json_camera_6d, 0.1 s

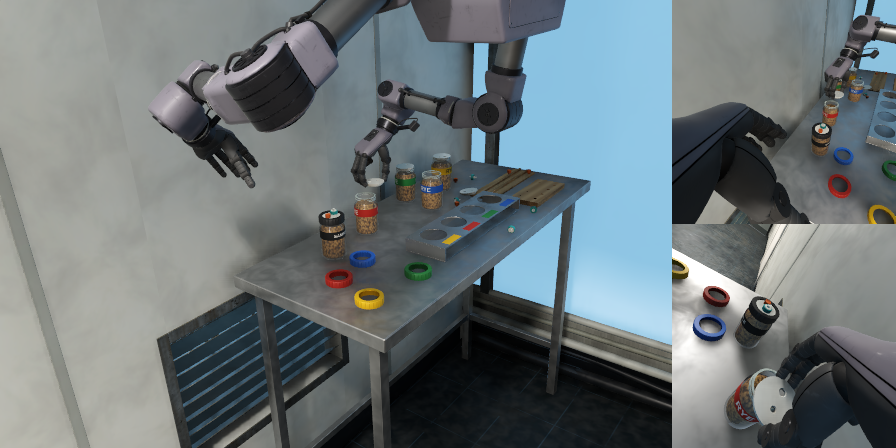R 103 -124 1636, 5 92 38, -88 23 -42, 50, tips 16 11 125, 23 76 125, 5 76 125, -12 43 56, -28 40 51. L -175 -103 1197, 55 74 39, 15 38 -91, 96, tips 15 12 123, 26 -105 124, 5 -106 125, -16 -106 122, -40 -102 103. Base. Camera 687, -7 -92 -39
{"right": {"position": [0.103, -0.124, 1.636], "rotation": [0.471, 0.316, -0.824, -0.880, 0.226, -0.417], "gripper": 0.050, "thumb": [0.016, 0.011, 0.125], "index": [0.023, 0.076, 0.125], "middle": [0.005, 0.076, 0.125], "ring": [-0.012, 0.043, 0.056], "little": [-0.028, 0.040, 0.051]}, "left": {"position": [-0.175, -0.103, 1.197], "rotation": [0.822, -0.561, -0.099, 0.147, 0.378, -0.914], "gripper": 0.096, "thumb": [0.015, 0.012, 0.123], "index": [0.026, -0.105, 0.124], "middle": [0.005, -0.106, 0.125], "ring": [-0.016, -0.106, 0.122], "little": [-0.040, -0.102, 0.103]}, "base": [0.000, 0.000, 0.000]}

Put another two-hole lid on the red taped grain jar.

{"right": {"position": [0.104, -0.124, 1.636], "rotation": [0.471, 0.316, -0.824, -0.880, 0.227, -0.417], "gripper": 0.035, "thumb": [0.017, 0.031, 0.123], "index": [0.022, 0.067, 0.124], "middle": [0.005, 0.066, 0.123], "ring": [-0.012, 0.043, 0.056], "little": [-0.028, 0.040, 0.051]}, "left": {"position": [-0.174, -0.103, 1.198], "rotation": [0.822, -0.561, -0.100, 0.147, 0.378, -0.914], "gripper": 0.096, "thumb": [0.015, 0.012, 0.123], "index": [0.026, -0.105, 0.124], "middle": [0.005, -0.106, 0.125], "ring": [-0.016, -0.106, 0.122], "little": [-0.040, -0.102, 0.103]}, "base": [0.004, 0.028, 0.000]}
